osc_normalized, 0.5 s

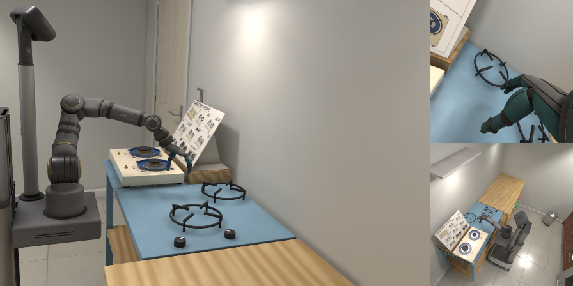R 493 42 112, 0 1 -100, 87 -49 0, 74, tips 13 -4 104, 18 83 105, 3 82 105. Base. Camera 44 -1400 605, 37 90 -24, 93 -37 7

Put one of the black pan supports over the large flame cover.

[-0.227, -0.765, -0.131, -0.009, 0.004, -0.252, -0.91, -0.001, -0.013, 0.000, 0.002, 0.007, 0.000, 0.000, 0.011, 0.000, 0.000, 0.000, 0.000]
